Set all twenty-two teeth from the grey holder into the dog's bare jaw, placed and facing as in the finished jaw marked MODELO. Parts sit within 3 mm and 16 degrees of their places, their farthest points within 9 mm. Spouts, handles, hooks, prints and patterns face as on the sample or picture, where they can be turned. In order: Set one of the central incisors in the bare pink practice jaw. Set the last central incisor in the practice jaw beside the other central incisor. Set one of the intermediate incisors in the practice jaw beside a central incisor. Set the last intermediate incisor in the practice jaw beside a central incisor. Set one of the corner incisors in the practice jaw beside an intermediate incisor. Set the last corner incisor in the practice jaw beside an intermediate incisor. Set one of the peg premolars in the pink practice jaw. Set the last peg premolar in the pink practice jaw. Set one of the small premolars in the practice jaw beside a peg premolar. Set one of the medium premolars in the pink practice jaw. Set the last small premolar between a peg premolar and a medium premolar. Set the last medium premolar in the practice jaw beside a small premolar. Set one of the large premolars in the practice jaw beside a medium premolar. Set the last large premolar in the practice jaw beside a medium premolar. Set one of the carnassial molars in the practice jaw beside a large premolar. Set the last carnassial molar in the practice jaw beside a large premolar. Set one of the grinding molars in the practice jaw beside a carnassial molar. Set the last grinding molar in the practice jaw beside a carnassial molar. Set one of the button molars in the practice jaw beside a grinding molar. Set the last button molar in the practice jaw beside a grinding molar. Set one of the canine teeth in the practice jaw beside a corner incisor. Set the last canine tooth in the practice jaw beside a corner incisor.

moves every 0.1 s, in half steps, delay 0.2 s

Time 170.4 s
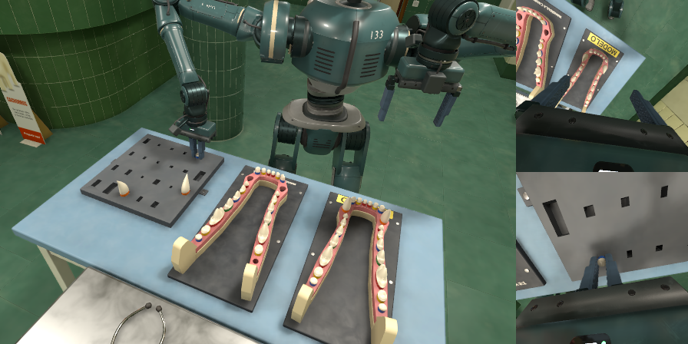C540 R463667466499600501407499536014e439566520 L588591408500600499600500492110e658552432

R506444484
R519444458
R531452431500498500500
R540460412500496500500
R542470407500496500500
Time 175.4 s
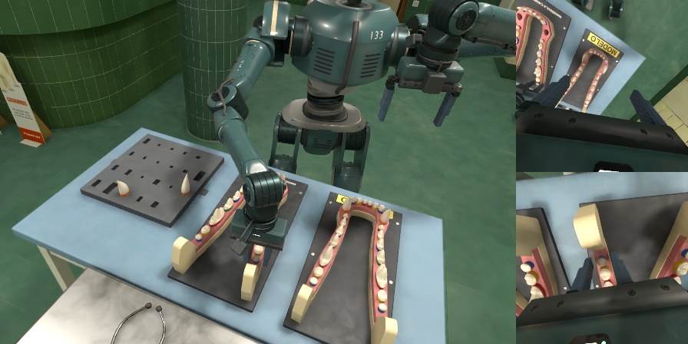C540 R510659365498600501403498523034e488605437 L588591408500600499600500492110e658552432

R457454552500504500500
R439460572500506500500
R434472581501506498500
R430480585501506498500
R428488588503506500500
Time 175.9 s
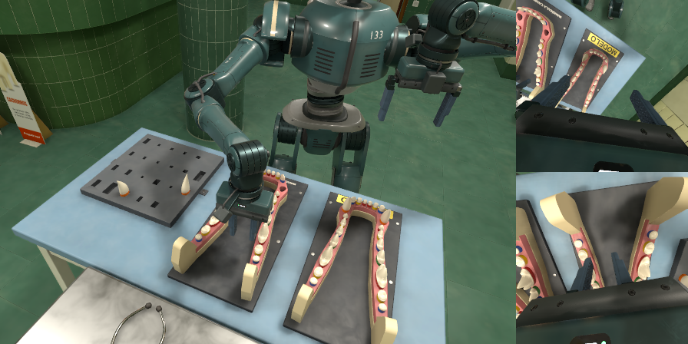C540 R500649376498600500404498526034e474605444 L588591408500600499600500492110e658552432

R429494590503506500500
R428498588500506500500
R429502587500506500500
R428506588
R431512588503504500500
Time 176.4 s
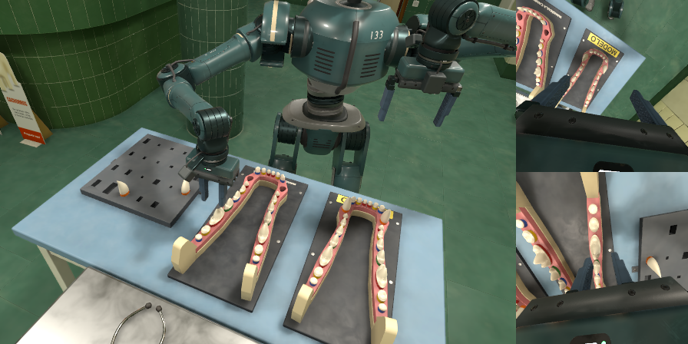C540 R481647399498600500405499532034e452605465 L588591408500600499600500492110e658552432

R432520584503506500500
R440530575501506498500
R449536564500504500500
R466536542
R484530518
